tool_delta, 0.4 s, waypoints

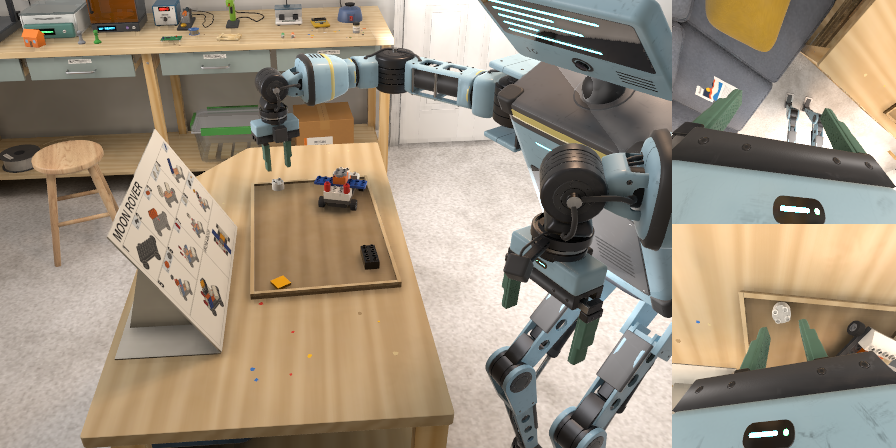R -160 727 1433, 1 100 -1, 91 0 42, 41. L 257 548 613, 0 100 0, -47 0 88, 110. Camera 1628, -1 54 84, 100 2 0

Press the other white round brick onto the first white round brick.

R504496525501501498500 L500500500500500500500
